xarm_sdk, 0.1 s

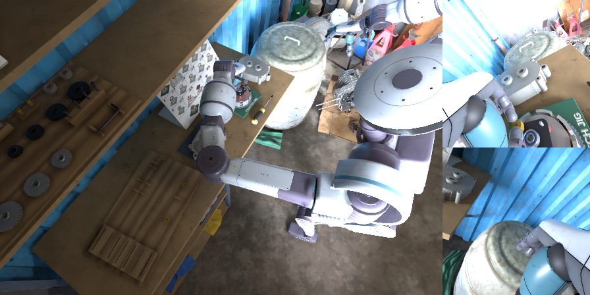R 299 -653 152, -1 0 -100, 94 -35 0, 119, tips 21 -14 152, 30 130 154, 6 130 155. L 694 -255 95, 1 0 -100, -8 100 0, 3, tips 27 -42 133, 27 -75 136, 9 -55 79. Base. Camera 324 556 1185, 23 -37 -90, -89 -44 -5
right.set_servo_cartesian([299.5, -653.2, 151.6, -179.8, 0.3, 69.5])
right.set_gripper_position(850)
right.move_thumb(21.3, -13.6, 151.9)
right.move_index(29.9, 129.6, 153.6)
right.move_middle(5.8, 130.3, 154.5)
left.set_servo_cartesian([694.2, -255.1, 95.4, -179.8, 0.7, -175.1])
left.set_gripper_position(23)
left.move_thumb(26.7, -41.7, 132.6)
left.move_index(26.8, -75.3, 135.6)
left.move_middle(8.5, -55.2, 79.0)
base.move(0.0, 0.0, 0.0)

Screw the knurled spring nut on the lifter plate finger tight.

right.set_servo_cartesian([299.2, -653.5, 151.4, -179.8, 0.3, 69.5])
right.move_thumb(21.2, -13.5, 151.9)
left.set_servo_cartesian([691.8, -257.0, 93.3, -179.5, 0.1, -194.5])
left.set_gripper_position(0)
left.move_thumb(25.1, -53.4, 126.5)
left.move_index(29.4, -61.3, 128.6)
left.move_middle(8.6, -55.1, 79.0)
